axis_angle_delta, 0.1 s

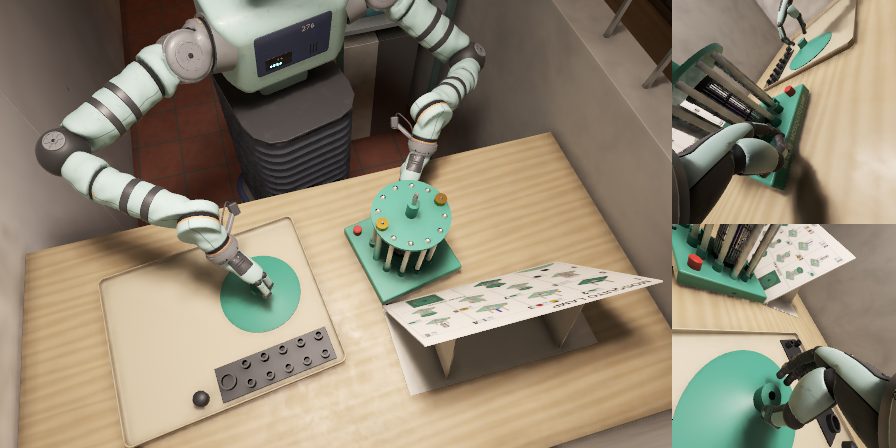R 515 -307 68, 0 0 -100, 93 37 0, 37, tips 13 16 104, 20 65 105, 5 66 105. L 464 104 35, 3 -4 -100, -70 72 -5, 0, tips 28 -66 80, 24 -93 101, 4 -34 54. Base. Camera 905 -325 1000, -41 22 -89, 49 87 -1

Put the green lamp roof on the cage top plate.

right position: 0.2 0.0 -1.6; gripper: 4.0; thumb: -0.1 -0.3 0.0; index: 0.0 0.1 0.0; middle: 0.0 0.1 0.0
left position: 0.0 0.2 -1.1; rotation: 0.80 0.60 0.01 2.9; thumb: 0.0 0.0 0.0; index: -0.2 1.7 0.4; middle: 0.0 0.0 0.0
base: 0.0 0.0 0.0
